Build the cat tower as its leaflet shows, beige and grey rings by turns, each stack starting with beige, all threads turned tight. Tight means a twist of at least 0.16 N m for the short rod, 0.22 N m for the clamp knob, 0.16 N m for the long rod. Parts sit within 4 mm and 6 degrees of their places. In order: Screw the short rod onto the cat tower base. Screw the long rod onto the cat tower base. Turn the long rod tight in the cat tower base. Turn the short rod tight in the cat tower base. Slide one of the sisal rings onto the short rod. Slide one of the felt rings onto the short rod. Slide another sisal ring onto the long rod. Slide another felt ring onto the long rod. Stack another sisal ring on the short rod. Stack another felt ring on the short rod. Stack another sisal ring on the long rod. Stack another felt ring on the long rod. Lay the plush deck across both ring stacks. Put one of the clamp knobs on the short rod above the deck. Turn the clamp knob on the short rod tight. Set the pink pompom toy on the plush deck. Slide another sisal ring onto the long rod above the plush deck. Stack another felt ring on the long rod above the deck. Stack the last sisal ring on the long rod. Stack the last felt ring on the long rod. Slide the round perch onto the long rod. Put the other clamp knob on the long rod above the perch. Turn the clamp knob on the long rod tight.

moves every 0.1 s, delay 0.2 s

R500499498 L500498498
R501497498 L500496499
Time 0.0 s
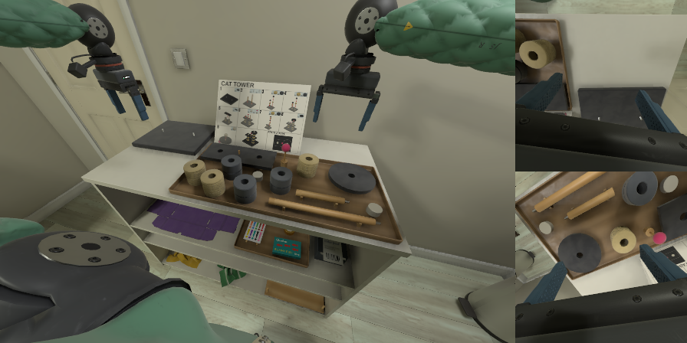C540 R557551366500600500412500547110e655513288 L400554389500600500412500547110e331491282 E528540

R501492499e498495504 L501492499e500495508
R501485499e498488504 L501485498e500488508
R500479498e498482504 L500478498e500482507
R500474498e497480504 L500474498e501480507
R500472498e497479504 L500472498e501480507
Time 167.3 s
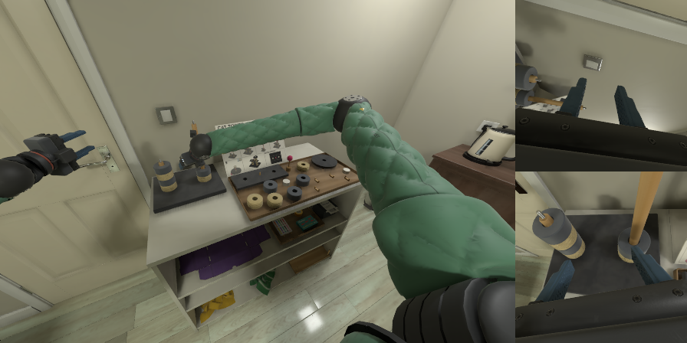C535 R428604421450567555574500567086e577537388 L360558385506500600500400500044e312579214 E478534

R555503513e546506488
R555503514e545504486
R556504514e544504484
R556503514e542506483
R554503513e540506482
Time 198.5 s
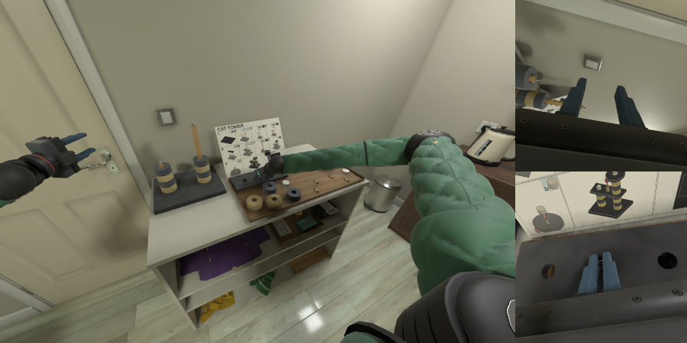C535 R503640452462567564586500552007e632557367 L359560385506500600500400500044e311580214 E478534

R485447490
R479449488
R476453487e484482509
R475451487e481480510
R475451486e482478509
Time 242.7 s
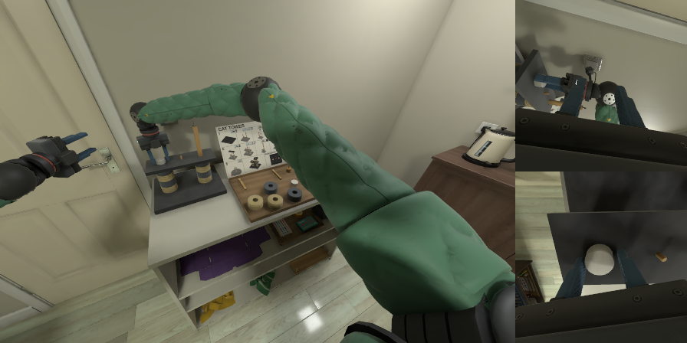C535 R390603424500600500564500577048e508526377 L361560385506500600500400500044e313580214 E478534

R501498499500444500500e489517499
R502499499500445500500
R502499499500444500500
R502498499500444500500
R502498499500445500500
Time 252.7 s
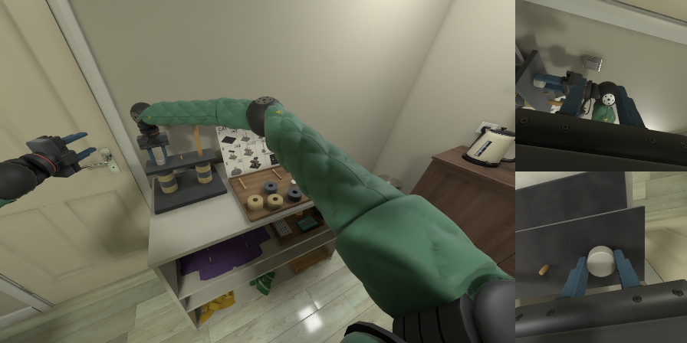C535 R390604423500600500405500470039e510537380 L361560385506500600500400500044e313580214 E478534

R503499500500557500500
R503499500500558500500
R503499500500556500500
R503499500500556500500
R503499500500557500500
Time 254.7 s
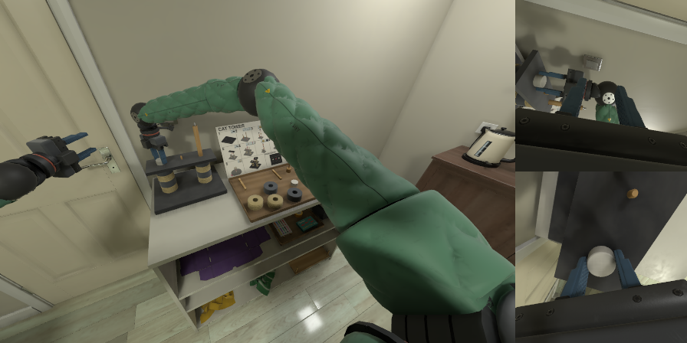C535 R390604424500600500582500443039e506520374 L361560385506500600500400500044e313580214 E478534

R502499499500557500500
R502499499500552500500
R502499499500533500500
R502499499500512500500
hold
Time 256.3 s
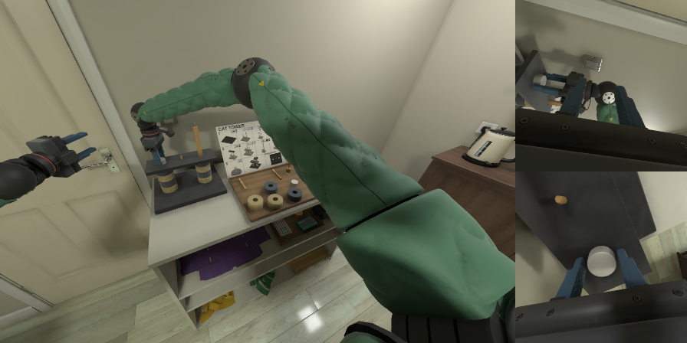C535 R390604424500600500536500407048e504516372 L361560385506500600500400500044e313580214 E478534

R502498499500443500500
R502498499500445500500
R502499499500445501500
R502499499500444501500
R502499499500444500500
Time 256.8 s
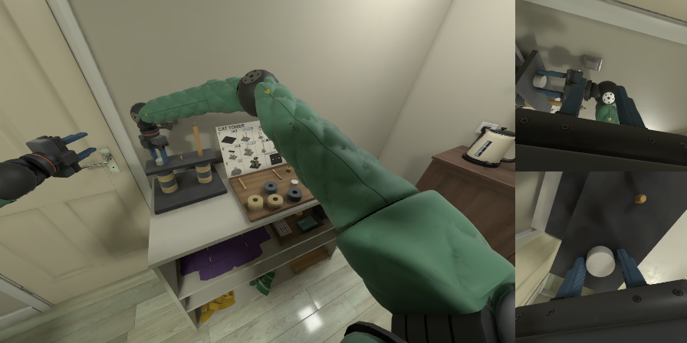C535 R390604424501600500596499474048e506521375 L361560385506500600500400500044e313580214 E478534

R501498499500444500500e490517499
R501498499500444501500
R502498499500443501500
R502499499500444500500
R501498499501444500500
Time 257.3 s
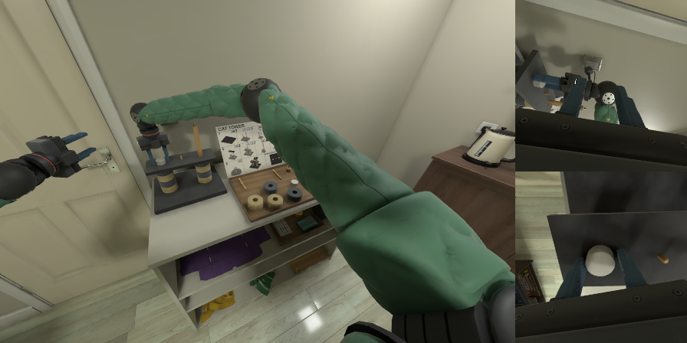C535 R390604423500600500572500570048e508525377 L361560385506500600500400500044e313580214 E478534

R501498499500445500500
R502499499500444500500
R502499500500444500500e491515498
R502498500500444500500
R501498499500445500500
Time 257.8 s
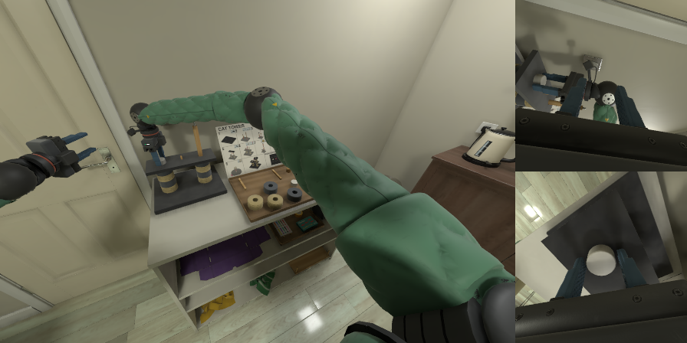C535 R390604423500600500476500597048e509531379 L361560385506500600500400500044e313580214 E478534

R502499499500444500500
R502499499499444500500
R502498499500445500500
R501498499500444501500e488513498
R502498499500443500500
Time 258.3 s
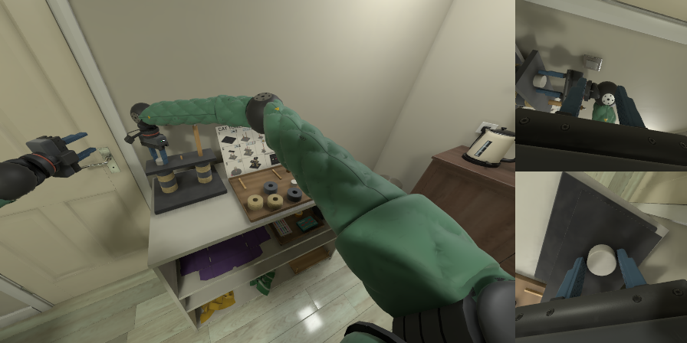C535 R390604424500600500404500529048e510535380 L361560385506500600500400500044e313580214 E478534

R502498499500444500500
R501499499500445500500
R501499499500448500500
R501499499500467500500
R502498499500488500500
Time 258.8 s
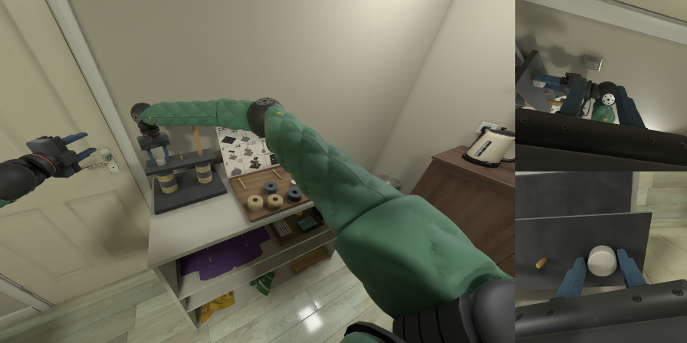C535 R390604424500600500426500433048e511538381 L361560385506500600500400500044e313580214 E478534

hold
R502498499500500500460
R501498499500500500460
R501499499500500500460
R502499499500500500460
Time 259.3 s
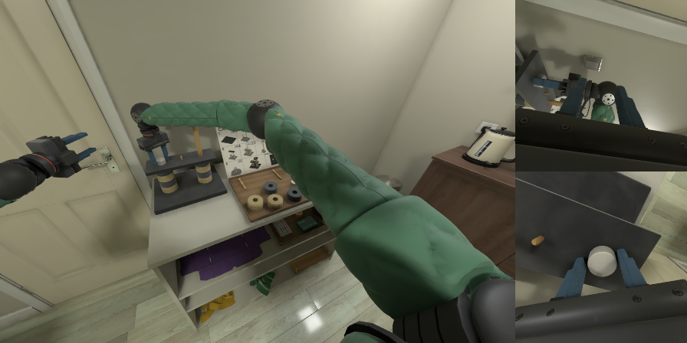C535 R390604424500600500449500414048e510539381 L361560385506500600500400500044e313580214 E478534

R502499500500504501500
R502499500500523500500e487503495
R502499500500544500500
R502499500500555500500
R502499500500556500500
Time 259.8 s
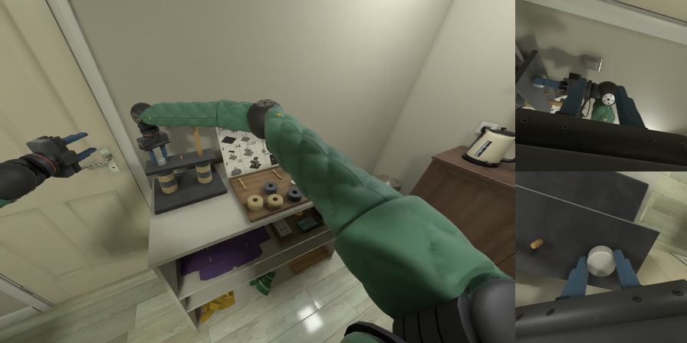C535 R390604423500600500438500421038e510539381 L361560385506500600500400500044e313580214 E478534

R502499500500557500500e486501495
R502499500500557500500
R503499500500557500500
R503499500501557500500
R503499500500557500500e486500495
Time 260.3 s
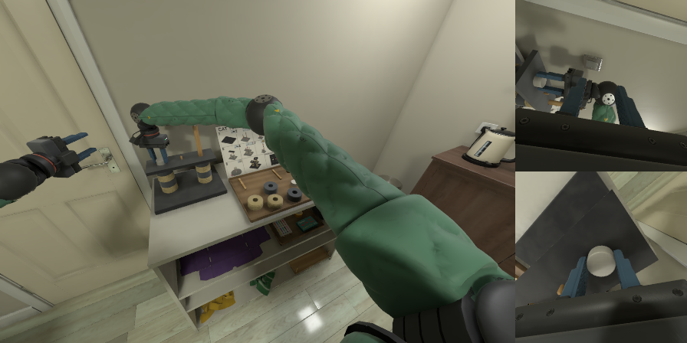C535 R390604423500600500401500511038e510536380 L361560385506500600500400500044e313580214 E478534

R503499500500556500500
R503499500500556500500
R503499500500557499500
R503499500500557499500
R504499500500557500500e485498494
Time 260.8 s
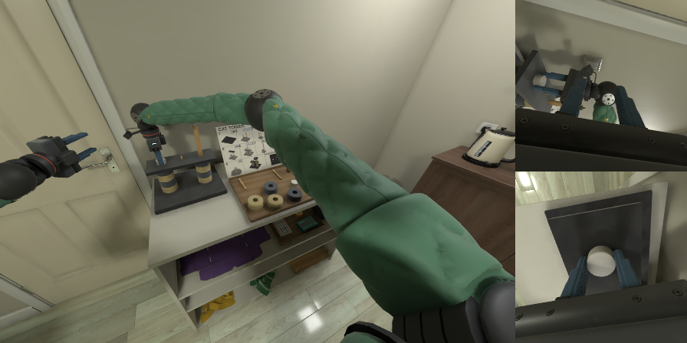C535 R390604424499600500468500595038e509531379 L361560385506500600500400500044e313580214 E478534

R504499499500556500500
R504499499500558499500
R503499499500556499500
R503499499500557499500
R503499499500557500500
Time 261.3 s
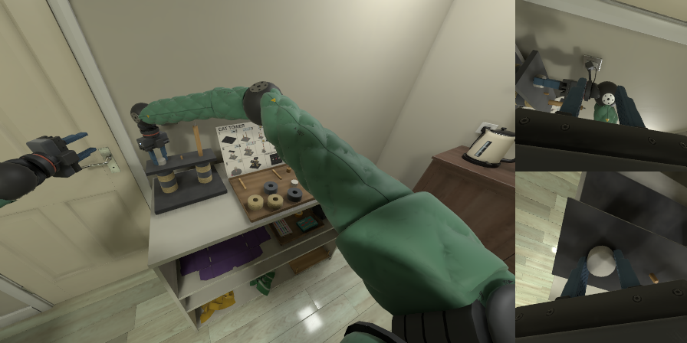C535 R390604424500600500558500582038e508527378 L361560385506500600500400500044e313580214 E478534

R503499499500558500500
R503499499500557499500e483501492
R503499499500556500500
R503499499500556500500
R503499499500556500500e482499492
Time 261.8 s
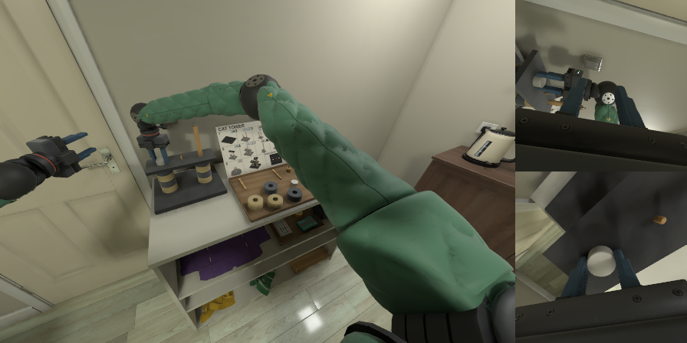C535 R390604424500600500598500481038e506521375 L361560385506500600500400500044e313580214 E478534

R502499499500555500500
R502499499500557500500
R502499499500556500500
R502499499500552500500
R502499499500534500500
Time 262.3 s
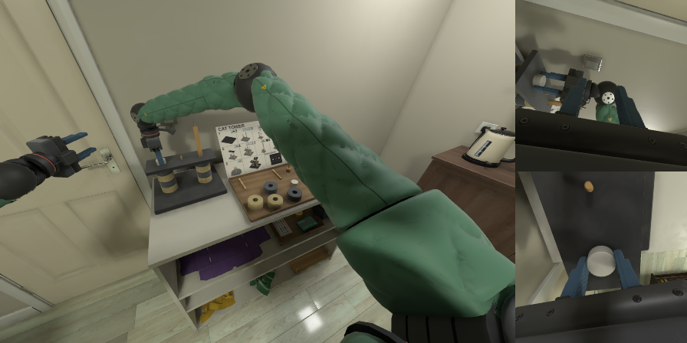C535 R390604424500600500543500410038e504516373 L361560385506500600500400500044e313580214 E478534

hold
R502499499500502500500
hold
hold
R502499499500499500510
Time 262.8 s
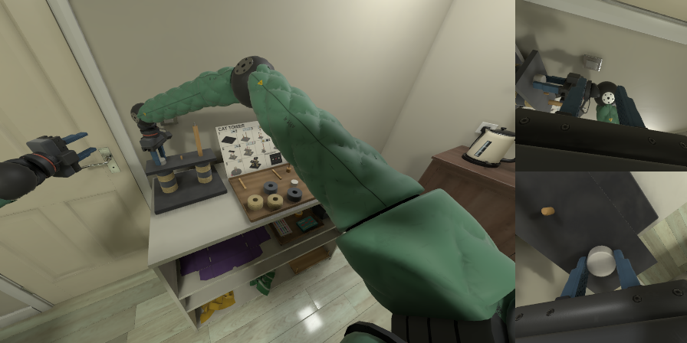C535 R390604424500600500494500400038e502513371 L361560385506500600500400500044e313580214 E478534

hold
hold
hold
R501498499500497500500
R501498499500479500500
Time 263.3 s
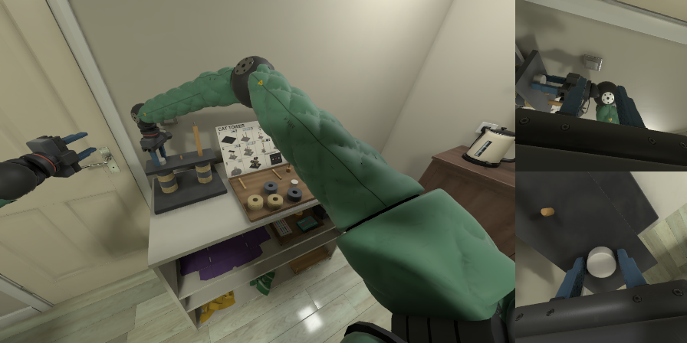C535 R390604423500600500495500400048e502513371 L361560385506500600500400500044e313580214 E478534

R502498499500460500500
R503499500500450500500
R502499500500448500500
R502498500500450500500e491520502
R502498499500449500500
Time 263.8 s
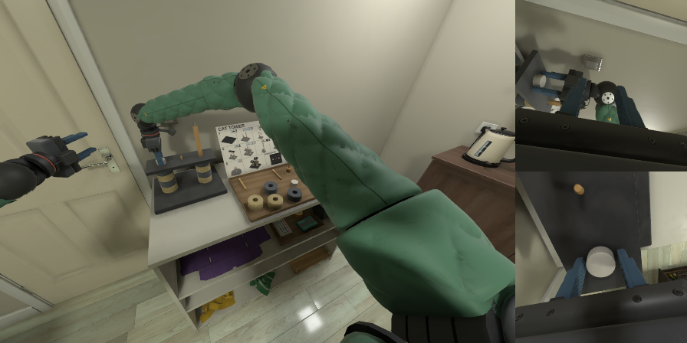C535 R390604424500600500558500418048e504518373 L361560385506500600500400500044e313580214 E478534

R501498498500449500500
R502499499500449500500
R502498499500448500500
R501499500500449501500
R502499500500449501500
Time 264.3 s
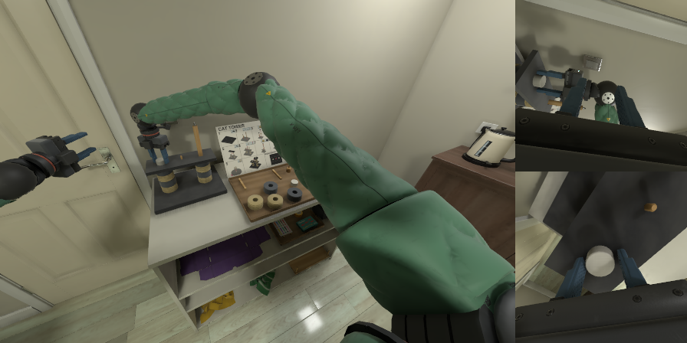C535 R390604423501600500600499499048e506523376 L361560385506500600500400500044e313580214 E478534

R502498500500449500500
R501498498500450500500e489516499
R501499498500448500500
R502498499500449501500
R502499499500448500500
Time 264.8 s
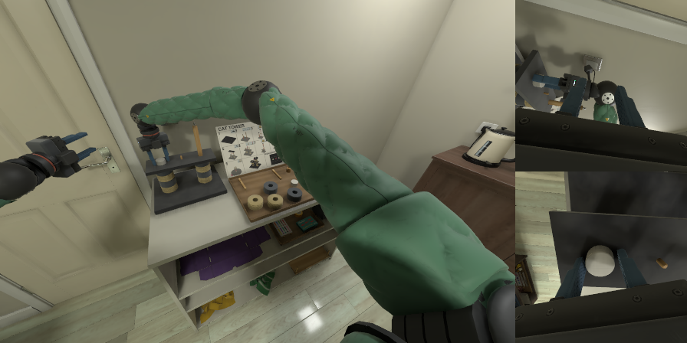C535 R390604423500600500560500580048e508527377 L361560385506500600500400500044e313580214 E478534

R502498499500449500500
R501499499500449500500
R502498500500449501500e490514499
R502498499500449501500
R502498499500448500500
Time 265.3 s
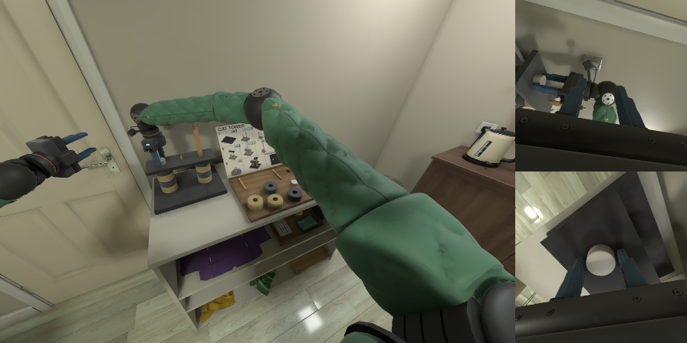C535 R390605423500600500470500595048e509531379 L361560385506500600500400500044e313580214 E478534

R501499499500451500500
R501499500500470500500
R502498499500489500500
R502498499
R502498499500500500460
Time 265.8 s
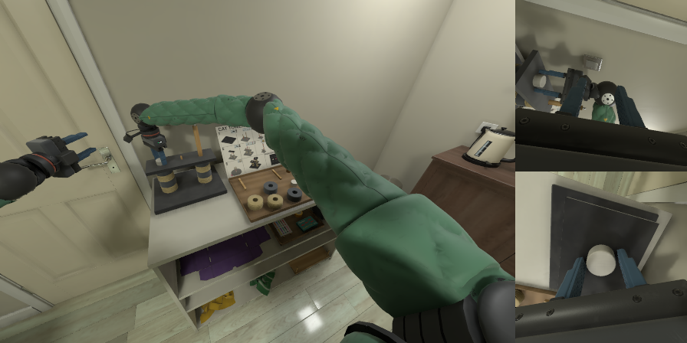C535 R390605423500600500418500557048e510534379 L361560385506500600500400500044e313580214 E478534

R502498499500501500460
R502498499500501500460
R502498499500500500490
R502498499500503501490
R502498499500521500490
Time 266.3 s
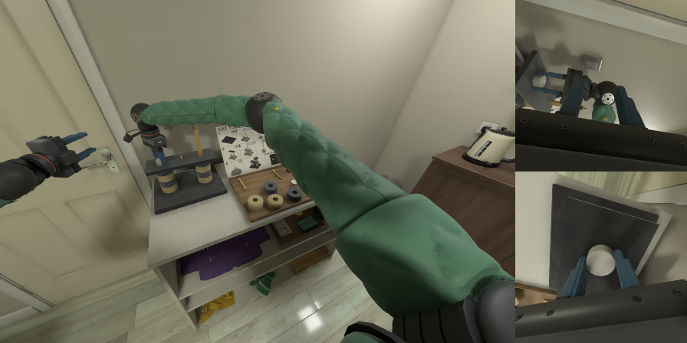C535 R390604423500600500418500558038e510534379 L361560385506500600500400500044e313580214 E478534

R502498499500540500500
R502498499501549500500e488500494
R502498499501551500500
R502498499501552500500
R502498500501551500500
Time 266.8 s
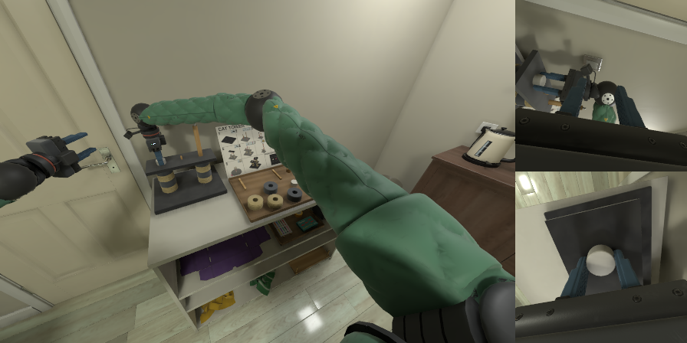C535 R390604423500600500463500593038e510532379 L361560385506500600500400500044e313580214 E478534

R502498500500551500500e485501494
R502498500501552500500
R502498500501551500500
R502498500501552500500
R502499500500552499500
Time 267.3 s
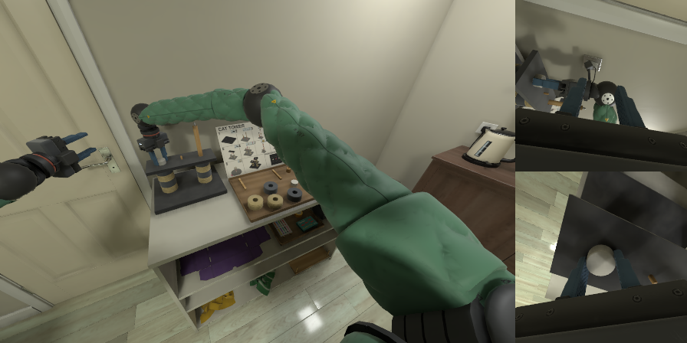C535 R390604423500600500553500585038e509528378 L361560385506500600500400500044e313580214 E478534

R502499500500551499500e482500492
R502499500501552500500
R503499500501552500500
R503499500500551499500
R503499500500552499500
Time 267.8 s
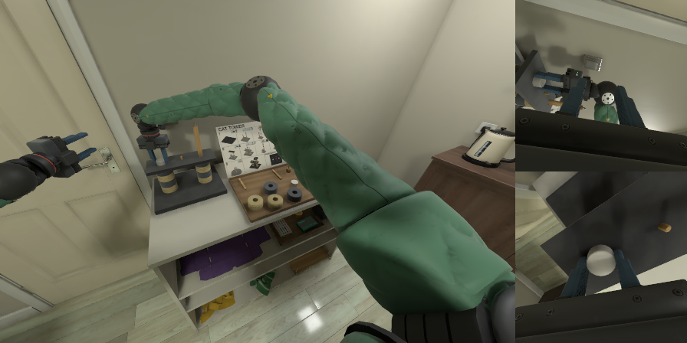C535 R390605423500600500600500498038e507523376 L361560385506500600500400500044e313580214 E478534

R503499500500552499500
R503499500500552499500
R503499500500552499500e481500491
R503499500500553499500
R503499499500553499500
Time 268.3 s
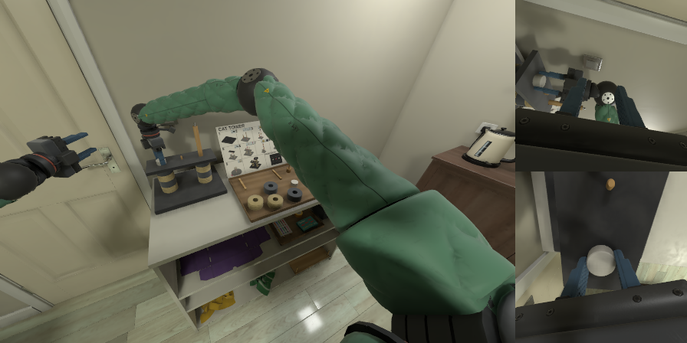C535 R390605424500600499557500418039e504518373 L361560385506500600500400500044e313580214 E478534

R503499499500550500500
R503499499500532500500
hold
hold
hold
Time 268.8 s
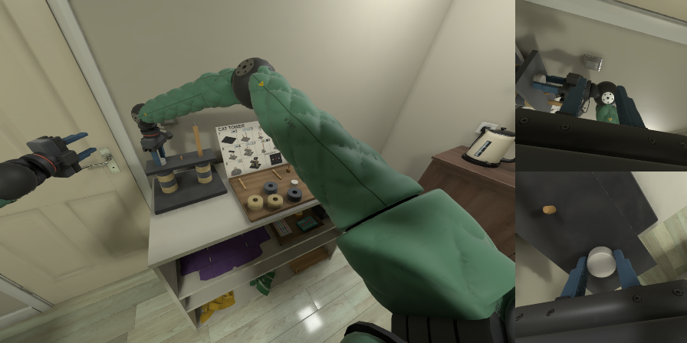C535 R390605424500600499497499400039e503514371 L361560385506500600500400500044e313580214 E478534

R501499500500503500516
hold
hold
hold
R502493499
R502484498501500500500
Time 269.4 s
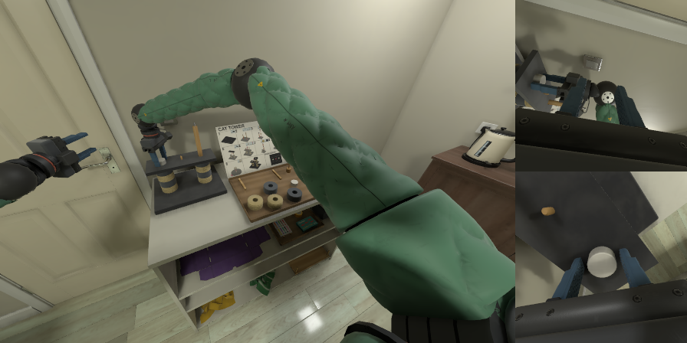C535 R390605424500600499495499400054e502514371 L361560385506500600500400500044e313580214 E478534

R512479498502496500494
R530479496504490500500
R546485496506486500500
R555494496507483501500
R558500495508481501500
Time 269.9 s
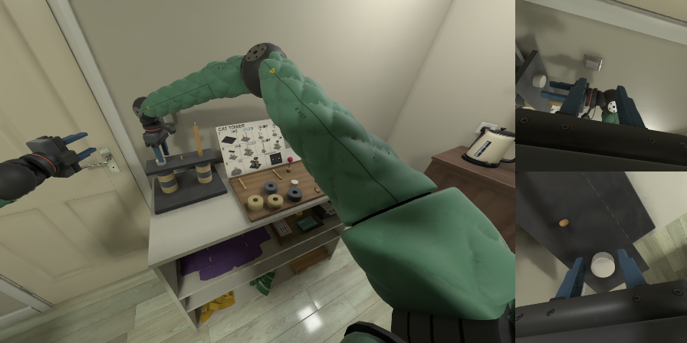C535 R401597422500600505507505400048e515503372 L361560385506500600500400500044e313580214 E478534

R558502495508480500500
R555503494508481499500e543488503
R556502494508481500500e547491503
R558502493508480500500e559504508
R559502494507480500500e567521514
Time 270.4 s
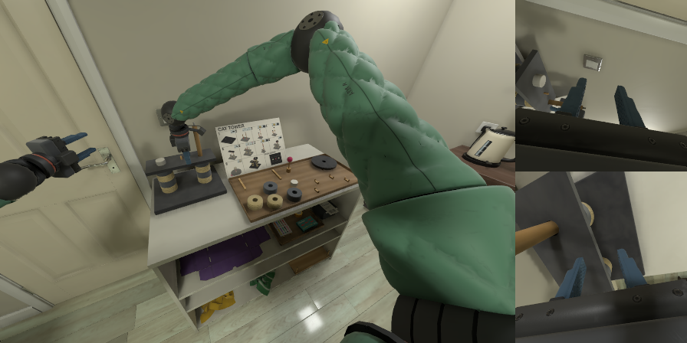C535 R430599420495598519541520411048e544491373 L360560385506500600500400500044e312580214 E478534

R558504496507481500500e568528513
R559504499508481499500e569533510
R558505500509480499500e566531504
R555506502509481499500e563535501
R555506504509481498500e560531496
